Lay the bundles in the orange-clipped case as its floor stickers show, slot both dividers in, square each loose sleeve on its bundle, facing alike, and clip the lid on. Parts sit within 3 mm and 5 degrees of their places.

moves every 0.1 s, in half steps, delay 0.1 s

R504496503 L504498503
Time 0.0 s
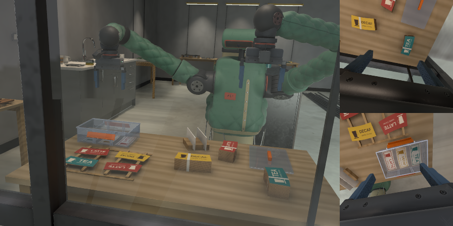C514 R437554558500600500402500522110e430493686 L575537482500600500598500478110e686500543

B500498500
B501493500
B501486500
L496496502 B502479500
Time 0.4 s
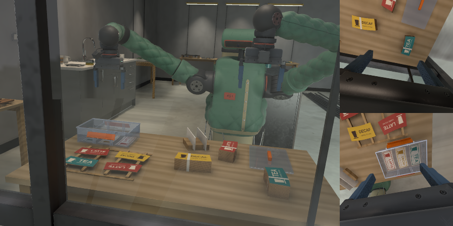C514 R436553558500600500402500522110e429494686 L574537483500600500598500478110e685500543

B502472500
L499496503 B503466500
B504460500
B504454500
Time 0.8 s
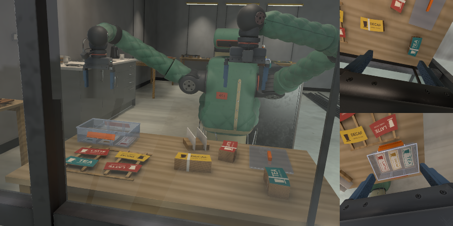C514 R423554560500600500402500522110e417494687 L561537484500600500598500478110e673500545

B504451500
B504448500
B505446499
B505445499
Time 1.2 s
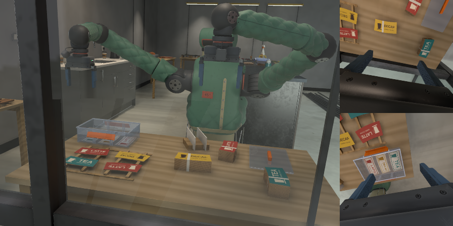C514 R402554563500600500402500522110e397494690 L540537487500600500598500478110e653500548

R503496501 B505445499
B504445500
B504447500
B504449500
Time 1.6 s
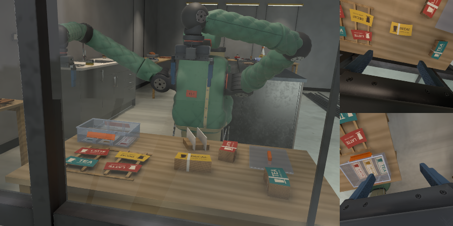C514 R379554566500600500402500522110e374494693 L517537490500600500598500478110e630500551

B504454500
B504458499
B503464499
B503470500
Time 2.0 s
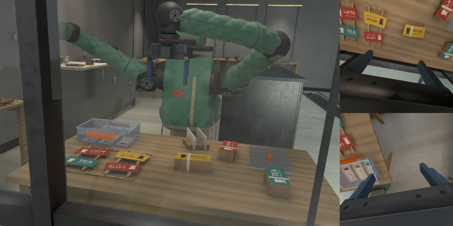C514 R359554569500600500402500522110e355493696 L497537493500600500597500478110e611500553

B502477500
B502483500
B501491500
hold
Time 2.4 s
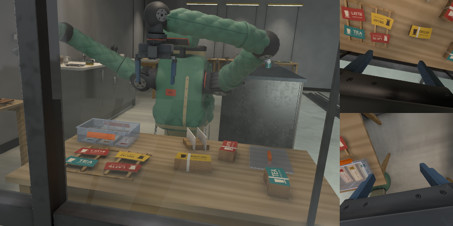C514 R351554570500600500402500522110e344493697 L489536494500600500598500478110e601500555

hold
hold
hold
hold
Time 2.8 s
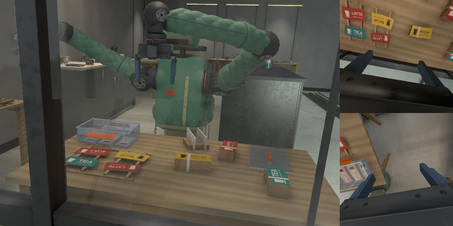C514 R351554570500600500402500522110e343493698 L489536494500600500597500478110e599500555

L501498502
R502496503
R500494504
R495492507498502501500
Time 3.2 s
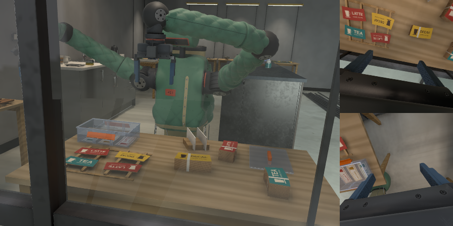C514 R350554571500600500402500522110e343494698 L488537494500600500597500478110e599500555

R492492511498504501500
R487492514498506501500
R484492516498506501500
R480492518498508501500
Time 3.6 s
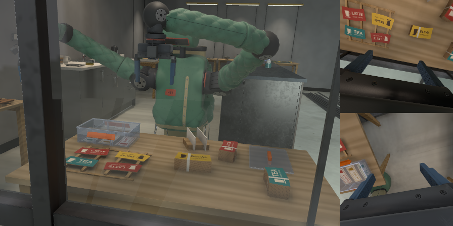C514 R348553572500600499403500525110e343495700 L489537494500600500597500478110e599500555

R479492521496508500500
R478490522496508500500
R475492525496510500500
R472492527497510502500
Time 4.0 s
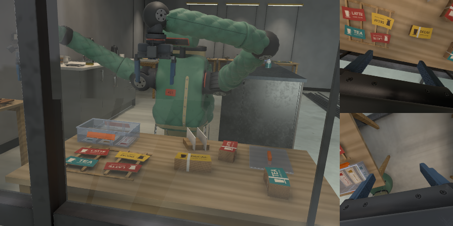C514 R342552576500600496405501531110e341498705 L489537494500600500597500478110e599500555

R470494528497510502500e496510514
R470494528497512499500
R469496531496514500500
R467500532496514500500
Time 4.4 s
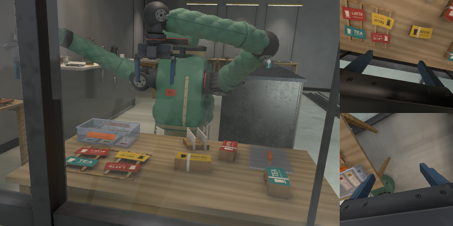C514 R335552582499600494408502539110e339502712 L489537494500600500597500478110e599500555

R467500532495514498500
R467502532495514498500
R469502531495514498500
R471506530496514497500e492528518
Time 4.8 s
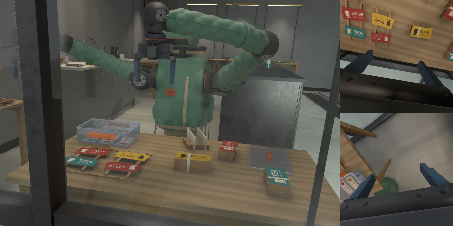C514 R328553588500599489412505548110e336511719 L488537494500600500597500478110e599500555

R471510530496514497500
R473512529495514498500
R475516525495514498500
R476518523495514496500
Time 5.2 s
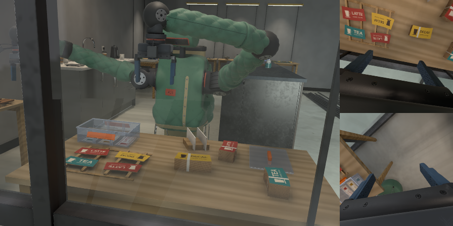C514 R321556594500599486418508556110e334520726 L489537494500600500597500478110e599500555

R479524521497514495500
R484528520497512495500
R487532518500512496500
R490536515500512496500e491544496
